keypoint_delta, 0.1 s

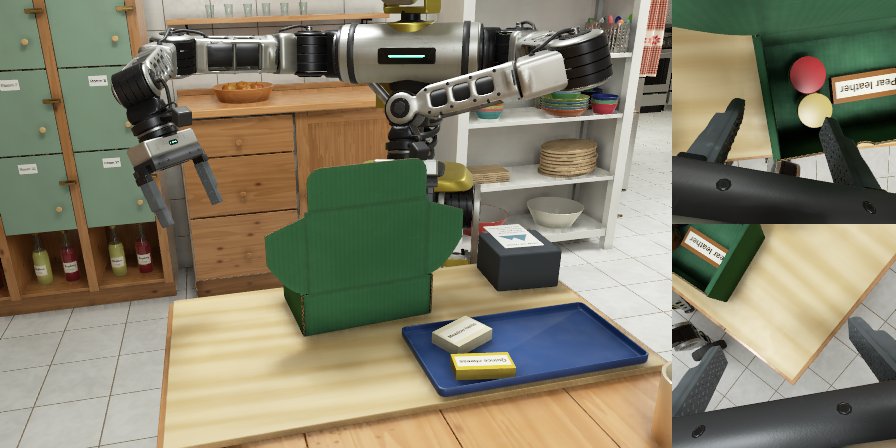R -244 308 900, 36 91 -19, -46 0 -89, 110. L 112 380 969, -3 96 -29, -100 -1 6, 69. Base. Camera 1302, -1 36 93, 100 3 0

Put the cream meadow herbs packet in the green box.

R500500500500500500500500500 L555501502488498508495499488 B500500500
